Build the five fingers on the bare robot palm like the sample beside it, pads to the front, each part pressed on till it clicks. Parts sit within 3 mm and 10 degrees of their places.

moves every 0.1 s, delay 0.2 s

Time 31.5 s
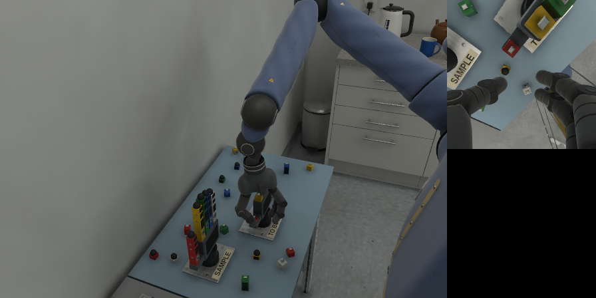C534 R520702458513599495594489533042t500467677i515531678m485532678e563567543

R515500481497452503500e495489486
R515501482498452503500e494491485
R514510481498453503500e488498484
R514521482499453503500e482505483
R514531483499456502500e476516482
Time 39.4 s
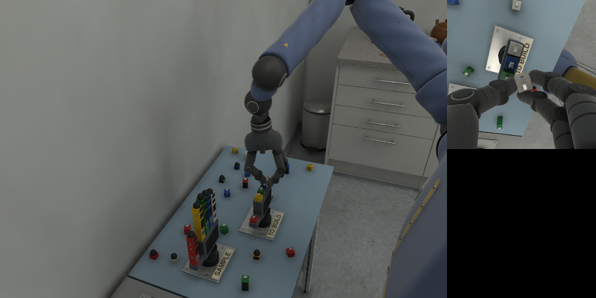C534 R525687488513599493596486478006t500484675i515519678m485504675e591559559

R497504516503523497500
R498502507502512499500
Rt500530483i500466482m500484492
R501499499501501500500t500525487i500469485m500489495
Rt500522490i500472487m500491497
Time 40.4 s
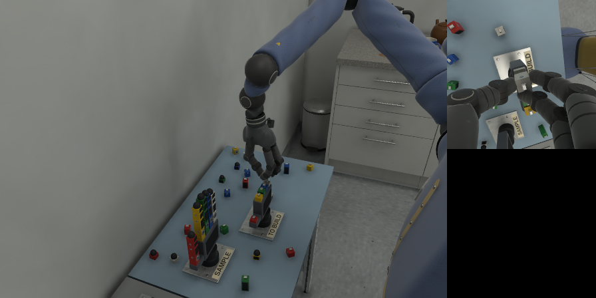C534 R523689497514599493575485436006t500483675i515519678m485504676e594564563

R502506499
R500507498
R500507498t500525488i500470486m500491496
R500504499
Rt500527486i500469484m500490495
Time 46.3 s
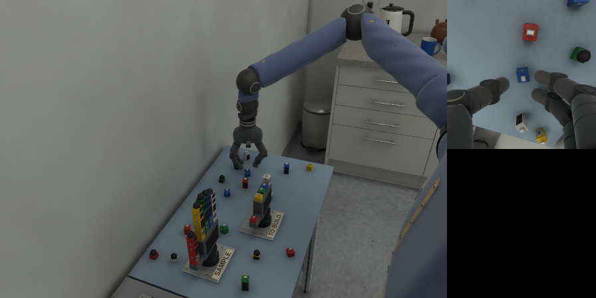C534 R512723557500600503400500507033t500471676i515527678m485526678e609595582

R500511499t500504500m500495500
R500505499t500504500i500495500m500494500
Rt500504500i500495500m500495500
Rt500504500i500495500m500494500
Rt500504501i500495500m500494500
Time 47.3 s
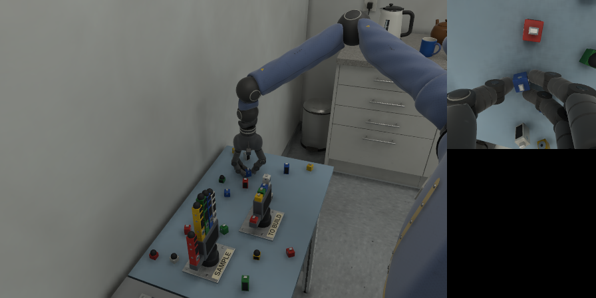C534 R513730557500600503400500507016t500477677i515519678m485512679e607599583

Rt500519493i500485495m500488494
Rt500520491i500482493m500487493
Rt500522489i500478490m500487493
R501496497501498500500t500524488i500476489m500486493
R501493495500495500500i500474489e498496498
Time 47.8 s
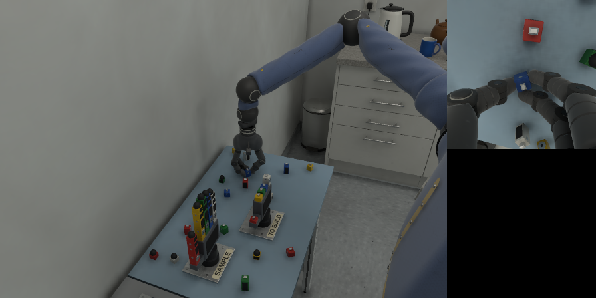C534 R513730557500600503400500507008t500482675i515519678m485505676e607600583

R502482487500488499500t500525488i500474488e499488497
R503468477499476498500i500473488m500486494e499478494
R504456467498465498500t500527486i500471487m500485493e498471491
R506450460498458497500t500530484i500469485m500482491e498467489
R506447456498454496500t500533482i500467484m500481490e494465486
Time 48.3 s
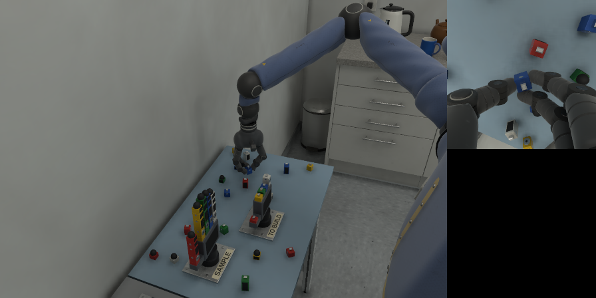C534 R513721550500600503402501481006t500483675i515519678m485504675e607593581

R506447455497453496500i500466483e494465484
R506448456496453496500e495464483
R507448457496452496500e496465483
R507453456495452497500e495468482
R506463455494452497500e492473482
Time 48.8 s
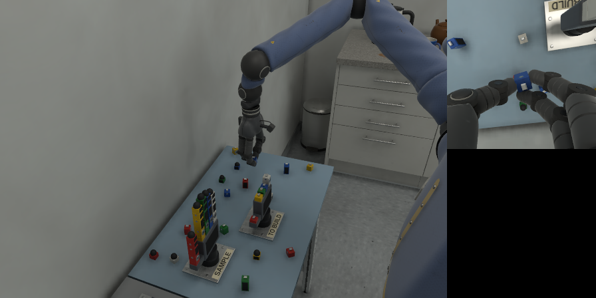C534 R516694528504600500449502414005t500483675i515519678m485503675e606574574

R506476455494453498500e489480484
R506488455494453498500e485487486
R506497457494454498500e483492487
R506501458493455499500i500465482m500483491e482495487
R505507465494462500500e483499490
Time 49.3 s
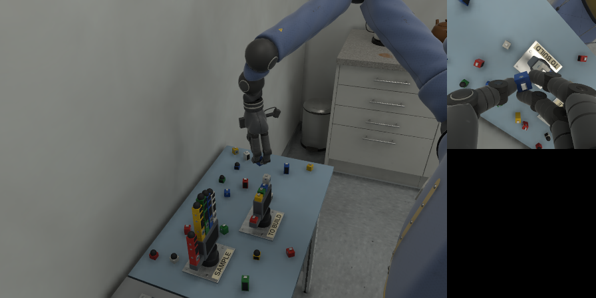C534 R519680505509600496534493406005t500483675i515519678m485503675e601560564

R504515475495473500500e485506496
R503518485497485499500
R501514493498494500500
R500507497
hold
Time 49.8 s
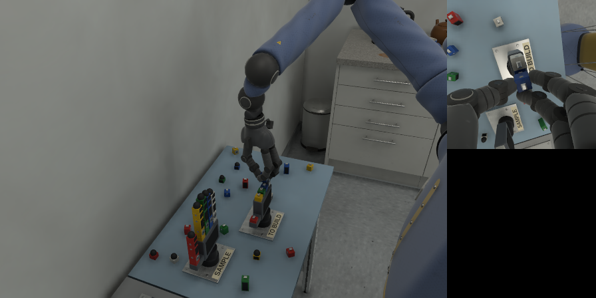C534 R521687491513599493576486436005t500483675i515519678m485503675e591559559

Rm500484492
hold
hold
R502500499501503503500
R503500500502505507500
R503500500
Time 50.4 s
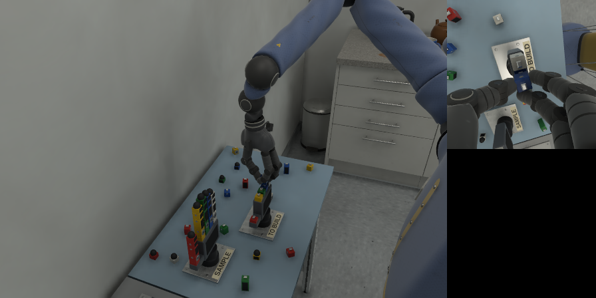C534 R521688491512599493576486436005t500483675i515519678m485503675e591561560

R501500499
R500503497
R499505498i500464481
R500507498
R500506499
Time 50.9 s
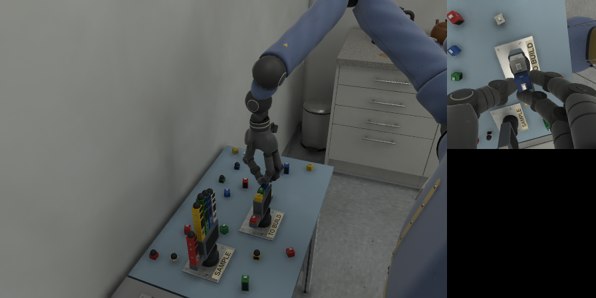C534 R521689491506600494574492433005t500483675i515519678m485503675e594562562

R500504499m500485493
hold
hold
R500507499
R501511499
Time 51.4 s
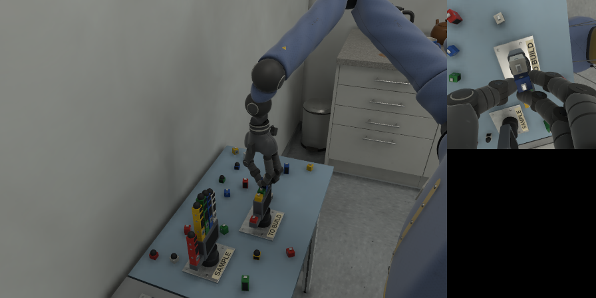C534 R521691491506600494574492433005t500484675i515519678m485503675e593563562

R501512499t500532482i500468486m500479488
R501513499
hold
hold
R501506498e501502502
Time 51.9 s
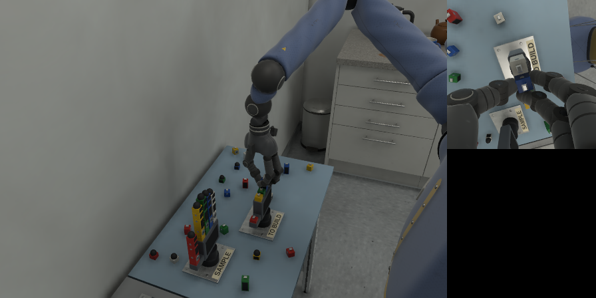C534 R521692491506600494574492433004t500485674i515520677m485503675e592564562

R501500498
R501498498
R501496498
hold
hold
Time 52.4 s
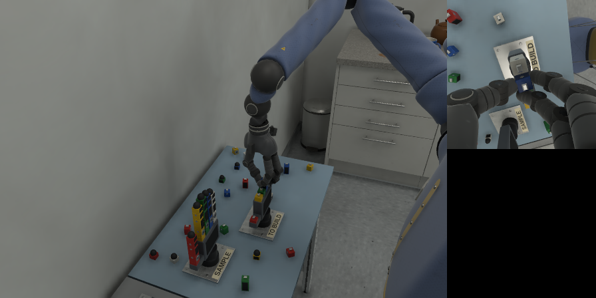C534 R521692491506600494574491433004t500485674i515520678m485503675e592563562

R500498497t500524487i500475490m500484491
Rt500509496i500491497m500495497
R500495497t500499500i500501500m500501500
R499490498t500498500i500502500m500502500
R499479506500502501500t500498500i500503500m500503500
R498471518501503501500t500497500i500503500m500504500
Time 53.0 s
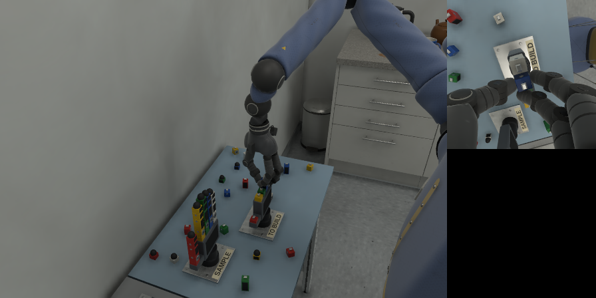C534 R521691491506600494574492433008t500482675i515521678m485504676e592563562

R497476535501505500500t500486501i500511500m500524501e526492508
R494485549501507500500t500488502i500508500m500523502e527498511
R493494557501508500500m500520502e525504514
R492497560502508501500
R492499560503508501500
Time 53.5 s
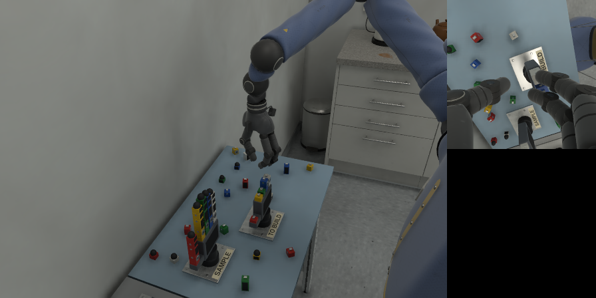C534 R520681505505600494569493428031t500472676i515530678m485521677e604559565

R493501559503508501500t500499500e515509510
R493509560503508501500m500501500e511512510
R493519560503508501500e507518512
R492534560502508501500e501525513
R492544560502508501500e498530514
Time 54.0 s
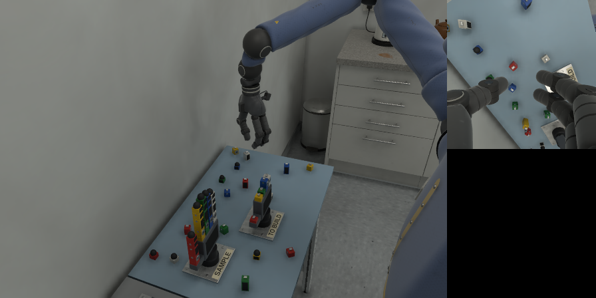C534 R516683541503600496556496417040t500468677i515531678m485530678e614563571

R493550561503508501500e494533513
R493550559503508501500e493533512
R493547553503507502500e491532510
R494541544503506502500
R497528529502504501500
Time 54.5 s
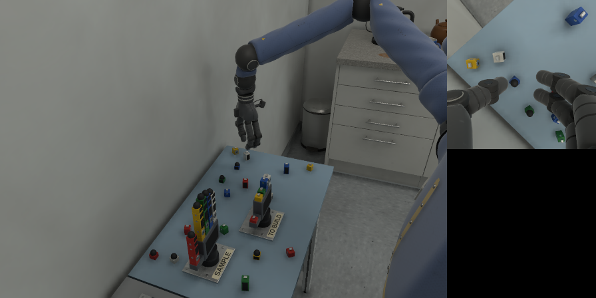C534 R512708574502600498543497410040t500468676i515531678m485530678e613578578

R498515514502502501500e498520506
R499505504
hold
hold
hold
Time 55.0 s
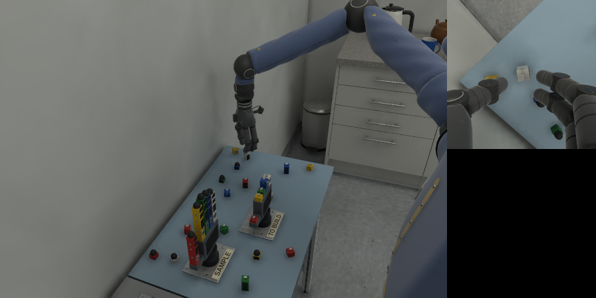C534 R511719586501600500539500408040t500468676i515531678m485530678e611588581

hold
R500506499500501500500t500505500i500494499m500496500e500514504
R501513499
R502518499i500494500m500496500
R500517499500500501500t500505500i500496500m500496500
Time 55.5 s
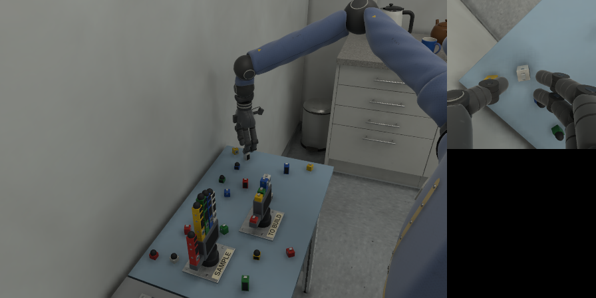C534 R511721585500600500538500408036t500470676i515529678m485529678e611589581

R500514499t500505500i500496500m500496500
R500508499i500495500m500496500
Rt500505500i500495500m500496500
Rt500505500i500496500m500496500
Ri500495500m500496500
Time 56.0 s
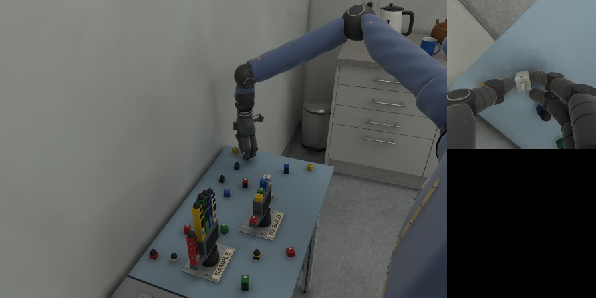C534 R511729586500600500538500407023t500477676i515522678m485523678e611595583

Rt500499500i500499500m500496500
Rm500496500
Rm500496501
Rm500496501
Rm500495500
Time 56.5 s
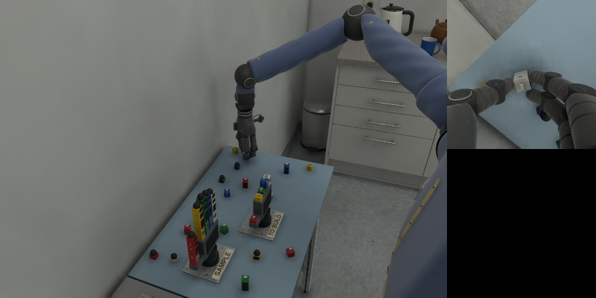C534 R511729586500600500538500407018t500479677i515520678m485518678e611595583

Rm500494500
Rm500494500
Rm500494500
R501498498t500507497i500494498m500495497
R501495495t500519492i500485494m500487493
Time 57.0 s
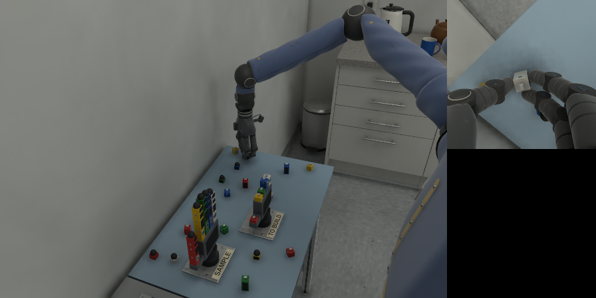C534 R511729586500600500538500407015t500478677i515520678m485511679e611595583

R502489489500499500500t500524489i500481492m500485491
R504475475500496499500t500525489i500478491m500485492
R507462460500494498500m500487494e503478495
R508452447499493498500t500525488i500475489m500486494e502472492
R509449440499492498500t500528485i500472487m500484492e501471491
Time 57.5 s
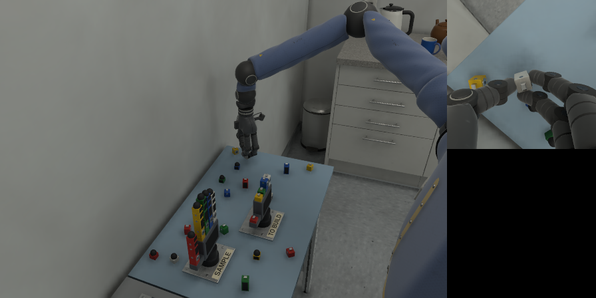C534 R512722579500600500541500409006t500483675i515519678m485504675e612593582

R510447438499491498500t500531483i500469485m500482490e499471489
R510447438499491497500t500532482i500468485m500481490e497470487
R510448437498492497500i500467484e495470485
R510450437498492497500t500532482e493471484
R510459437498491497500e489475484
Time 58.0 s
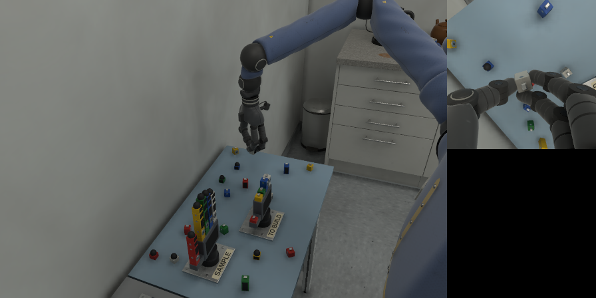C534 R517695548503600500555498416005t500484675i515519678m485503675e614576577

R510471437498491497500e485481485
R510484437498491497500e481487486
R510494438498492497500e478492487
R509501444498492498500i500466483m500483491e477497488
R508504452498493498500e478500490
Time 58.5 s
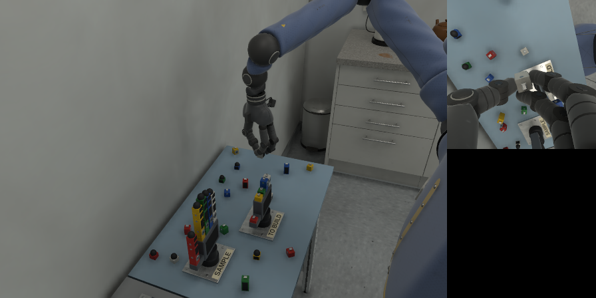C534 R521680515507600499567494426005t500484675i515519678m485503675e607562568

R505504467
R502503482499498499500
R502501493
hold
R500499498499500500500m500484492
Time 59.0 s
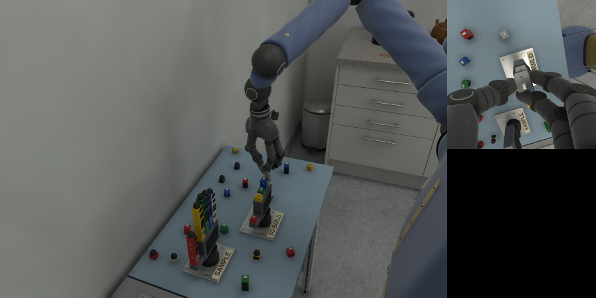C534 R524682497509600498573492432005t500484675i515519678m485503675e597561563

hold
hold
hold
R501500499500500501500
R502502499
R502504499500499501500i500465482m500485492
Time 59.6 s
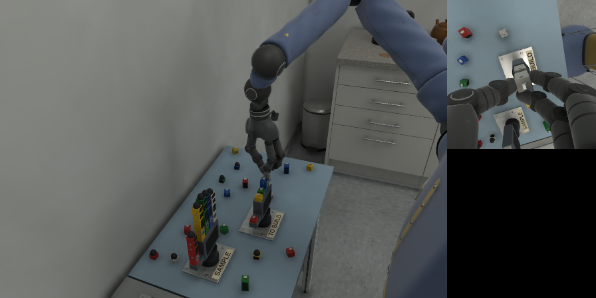C534 R524682497509600497573491432005t500484675i515519678m485503675e597561563

R500505498
R500506498
R500507498
hold
hold
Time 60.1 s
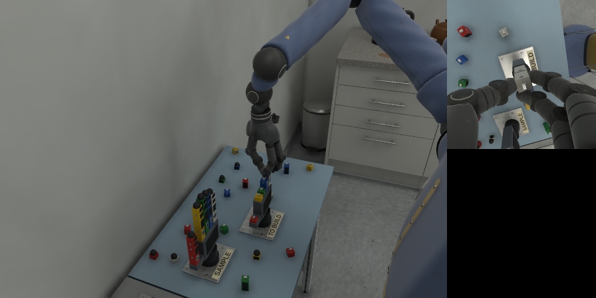C534 R524684497508600497574492433005t500484675i515519678m485503675e597563564

R501508499
R501511499m500486493
R501512499t500532482i500469486m500480488
R501513499
hold
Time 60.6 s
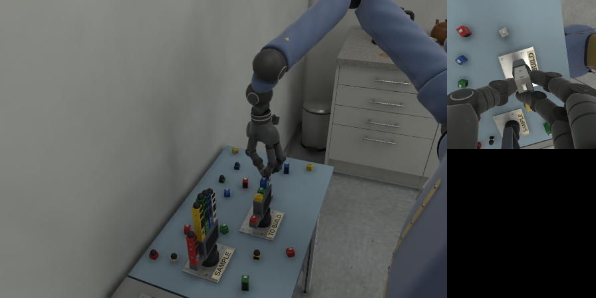C534 R524685497508600497574492433004t500484674i515519677m485502675e597564565

hold
R501506498
R501500498e502499500
R501497498
R501495498
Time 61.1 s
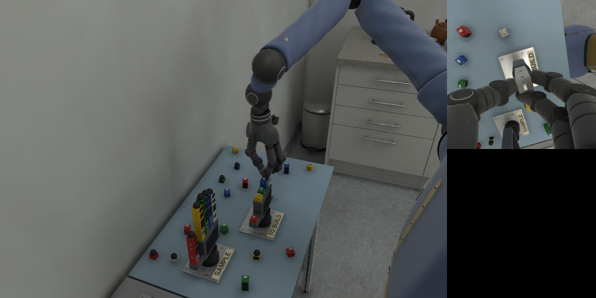C534 R524685497508600497574492433004t500485674i515520677m485502674e596564565

hold
hold
R500497497t500517493i500483495m500489495
R500498496t500501500i500499500m500499500
R500496496t500499500i500501500m500502500
R500493497t500498500i500503500m500503500
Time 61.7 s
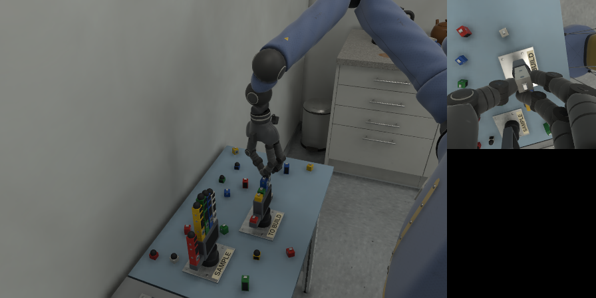C534 R524685497508600497574492433004t500484674i515520678m485502675e597563564

R501488499t500498499i500503499m500504499
R503486502500499500500t500492500i500508500m500514501
R510492508501496501500t500485501i500510500m500523502
R516501517501493502500t500488502i500506501m500522503
R520515529501490503500t500494501i500502500m500517502e531513521
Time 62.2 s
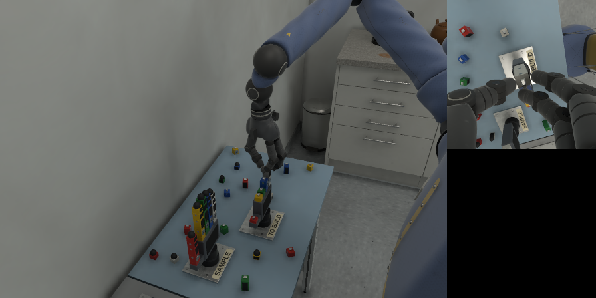C534 R524681497508600497574492433014t500480675i515524678m485507675e599561564

R518530538501487504500t500499501m500511502e531522524
R506541540501487504500m500504501e520528522
R495547536501489504500e508532518
R493550523501493502500t500499500e498532514
R497549511501496502500e492531510
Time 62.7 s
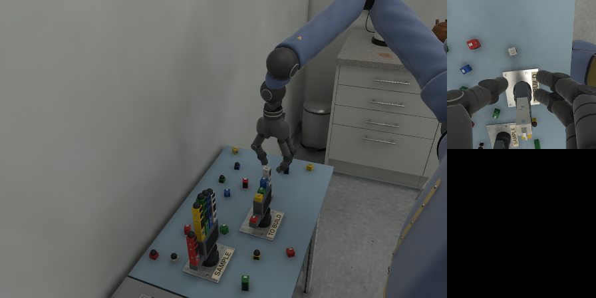C534 R531692513502600499586498448040t500469677i515530678m485531678e612569573

R500546503
R501540500501500501500
R501527498
R500514498
hold
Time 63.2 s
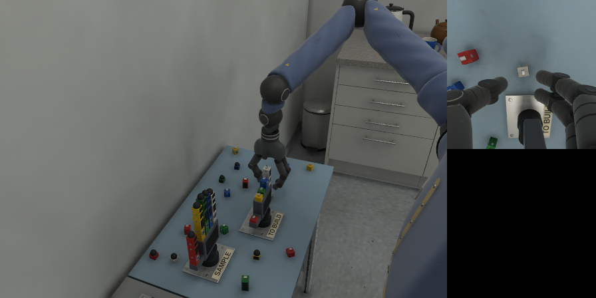C534 R530718521500600500589500455041t500468677i515530678m485531678e608584578

hold
hold
hold
hold
hold
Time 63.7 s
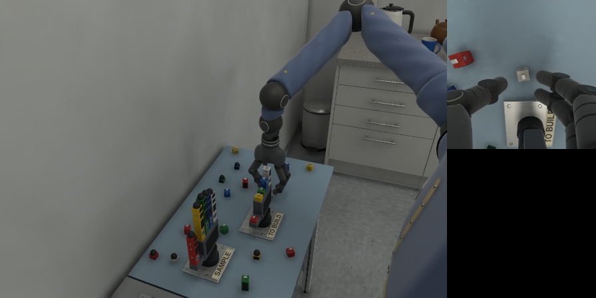C534 R530721521500600500589500454041t500468677i515530678m485531678e607586579

hold
R499506498t500505500i500495500m500495500
R499514498500499500500
R500519499t500505500i500495500m500495500e493511500
R500519499t500505500i500495500m500495500
R501514499t500505500i500495500m500495500
R501508499t500505500i500495500m500495500
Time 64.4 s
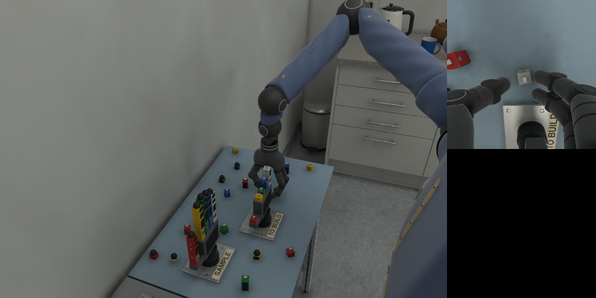C534 R529727520500600500589500455032t500472677i515526678m485526678e604589579

Rt500505500i500495500m500495500
Rt500505500i500495500m500495500
R500499498t500505500i500495500m500495500
Rt500499500i500499500m500495500
Rt500499500m500495500
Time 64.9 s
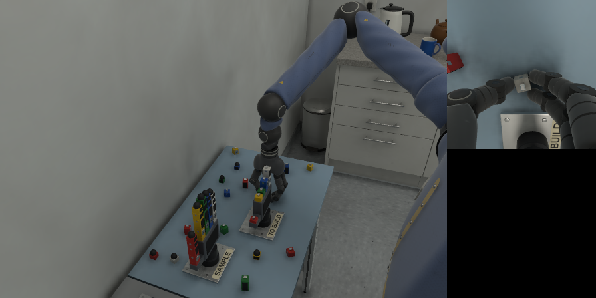C534 R529731521500600500589500455019t500479677i515520678m485520678e603592579

Rm500495500
Rm500494500
Rm500494500
Rm500494500
Rt500508497i500494498m500494497
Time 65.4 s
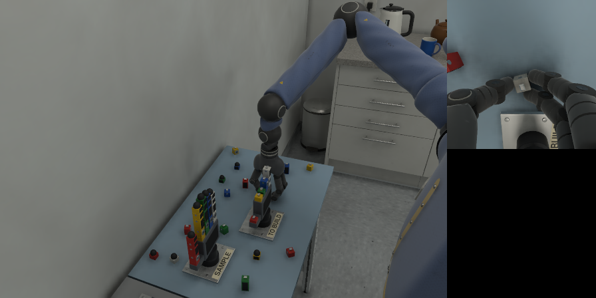C534 R529732520500600500589500455016t500478677i515519679m485513679e603592579

Rt500522490i500483493m500484492
R501498499t500534482i500473488m500476486
R501494499t500529486i500475489m500481490
R500489499t500524489i500476490m500487494
R500476498t500523489i500475489
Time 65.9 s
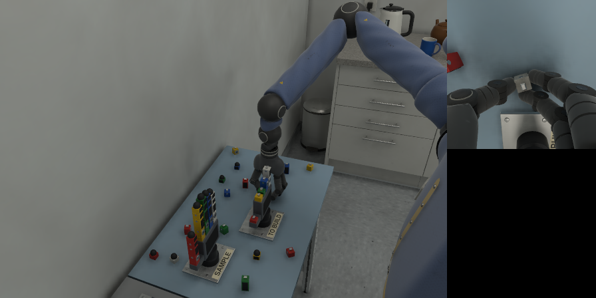C534 R529732520500600500589500455008t500482675i515519678m485506676e603592579

R500463498e512479498
R500452499m500488494e515473496
R500448499t500526486i500472487m500485492e516473496
R500448499t500530484i500469485m500483491e517474496
R501448499t500533481i500467483m500480489e516474494
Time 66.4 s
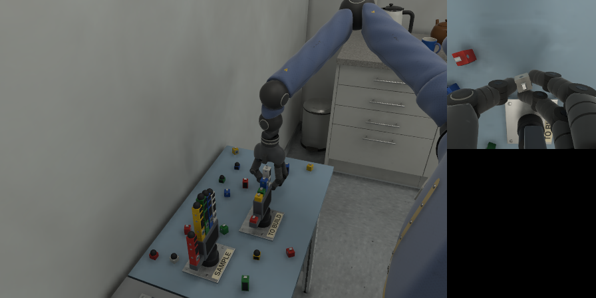C534 R529717520499600500589500455006t500483675i515519678m485505676e608583578

R500448496500501499500e514474493
R498448492500502498500i500466483m500481490e508474491
R494450478500507497500i500464482m500488494e494473485
R491454463500512495500t500527485i500457478m500502502e480473479
R489468453500515494500t500525486i500455476m500503503e468480476
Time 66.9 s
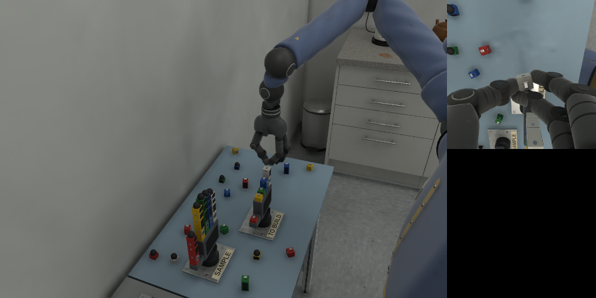C534 R529690519500600500589500454000t500488673i515523679m485492669e616568574

R488483452499515494500e465481473
R492496465499512495500t500524487i500459479m500492495e473483477
R496500480499507497500e485488486
R500502492t500525487i500458478m500491495e495497495
Rt500521490i500461481m500495498
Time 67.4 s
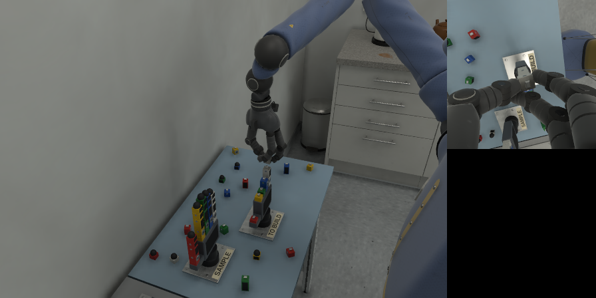C534 R524675500508600498576493436000t500489673i515524680m485492670e601555561

Rt500519490i500469486m500499500
Rt500519491i500470487
R499499498
R497500498499497496500
R496501499499494493500
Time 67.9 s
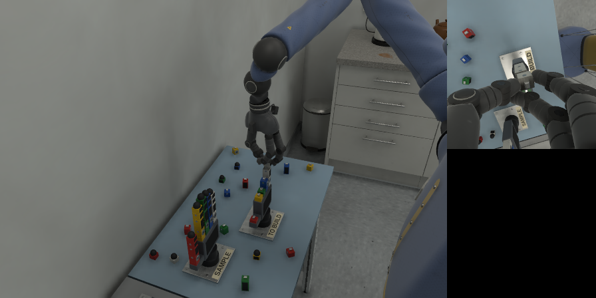C534 R524676497510599497574491433000t500488674i515524680m485491669e600553559

R497501499499496494500
R500501498
R501503499
R501505499
R500507499
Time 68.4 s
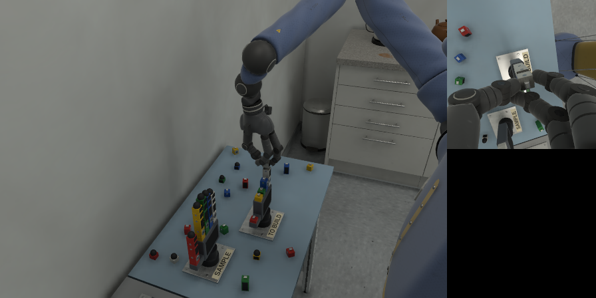C534 R522677497517598496576484437000t500488674i515524680m485491669e595554557

R500507498
Rt500521489i500468486
Rt500524487i500465484m500496498
Rt500527484i500462482m500493496
R501504498t500528483i500461481m500492495
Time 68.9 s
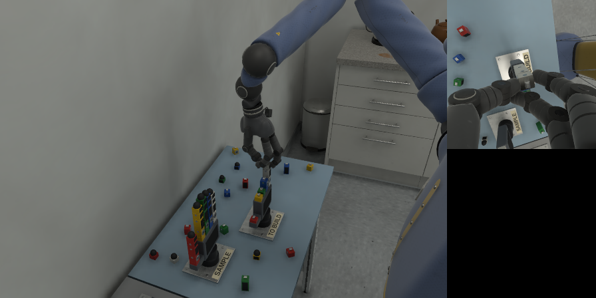C534 R522679497517598496576484437000t500488674i515524680m485491669e594555557

Rt500529483i500460481
R501507498
R501510498t500528484
R501511498t500528484i500462483m500492496
R501511498
